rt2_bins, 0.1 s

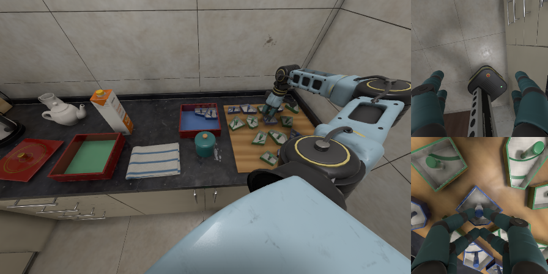R 311 -651 803, 0 1 -100, -14 99 1, 8, tips 19 -13 130, 19 12 130, -19 6 128, -19 -6 128. L 289 405 940, 0 0 -100, 67 -74 0, 112, tips 19 66 131, 19 -66 131, -19 -66 131, -19 66 131. Base. Head -40 52. Camera 109 -50 1300, 47 -40 -78, -64 -77 0

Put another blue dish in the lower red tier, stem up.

0 138 139 137 128 128 146 255 128 128 128 128 128 128 128 128 128 128 128 128 128 128 128 128 128 128 0 128 128 128 128 128 128 128 128 128 128 128 128 128 128 128 128 128
